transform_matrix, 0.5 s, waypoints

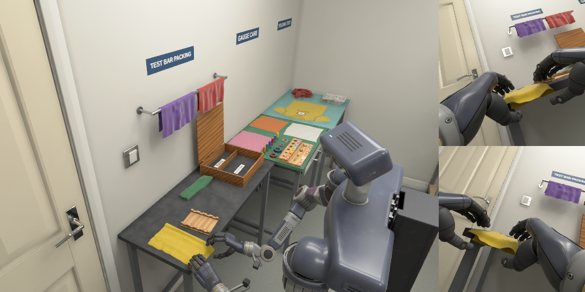R 516 -24 799, 75 47 -47, 53 1 85, 54, tips 15 12 124, 21 82 125, 4 82 125, -13 82 122, -27 84 109. L 514 67 799, 76 -44 -47, -53 -1 -85, 54, tips 15 -12 124, 21 -82 125, 4 -82 125, -12 -82 122, -27 -84 109. Base. Camera 6 772 1831, 45 -75 -48, -85 -52 1
right matrix: -0.408 0.527 0.746 0.516 0.880 0.011 0.474 -0.024 0.242 0.850 -0.469 0.799; gripper: 0.054; thumb: 0.015 0.012 0.124; index: 0.021 0.082 0.125; middle: 0.004 0.082 0.125; ring: -0.013 0.082 0.122; little: -0.027 0.084 0.109
left matrix: -0.372 -0.527 0.764 0.514 -0.897 -0.008 -0.442 0.067 0.239 -0.850 -0.469 0.799; gripper: 0.054; thumb: 0.015 -0.012 0.124; index: 0.021 -0.082 0.125; middle: 0.004 -0.082 0.125; ring: -0.012 -0.082 0.122; little: -0.027 -0.084 0.109
base: 0.000 0.000 0.000

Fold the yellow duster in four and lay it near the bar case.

right matrix: -0.409 0.527 0.745 0.545 0.880 0.011 0.475 -0.023 0.242 0.850 -0.468 0.802; gripper: 0.059; thumb: 0.015 0.010 0.124; index: 0.021 0.084 0.125; middle: 0.004 0.084 0.125; ring: -0.013 0.085 0.122; little: -0.028 0.087 0.109
left matrix: -0.370 -0.527 0.765 0.543 -0.898 -0.009 -0.440 0.068 0.239 -0.850 -0.470 0.803; gripper: 0.060; thumb: 0.015 -0.009 0.124; index: 0.021 -0.084 0.125; middle: 0.004 -0.085 0.125; ring: -0.012 -0.085 0.122; little: -0.027 -0.087 0.109
